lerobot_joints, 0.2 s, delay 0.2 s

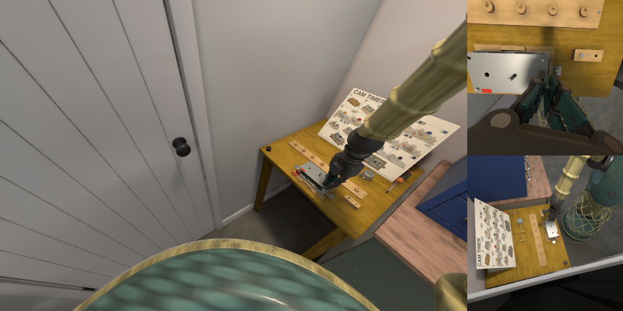R joints 150 4 -10 129 3 -21 49, 557 -316 877, 0 -1 -100, -89 -45 0, 8. Torso joints 564. Camera 129 14 1414, 69 12 -72, 17 -98 0
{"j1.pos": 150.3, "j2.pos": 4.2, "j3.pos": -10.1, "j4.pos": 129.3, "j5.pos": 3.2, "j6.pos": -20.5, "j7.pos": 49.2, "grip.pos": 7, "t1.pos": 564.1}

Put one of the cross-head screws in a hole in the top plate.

{"j1.pos": 151.2, "j2.pos": 3.6, "j3.pos": -10.3, "j4.pos": 129.5, "j5.pos": 3.3, "j6.pos": -21.3, "j7.pos": 49.3, "grip.pos": 6, "t1.pos": 563.8}
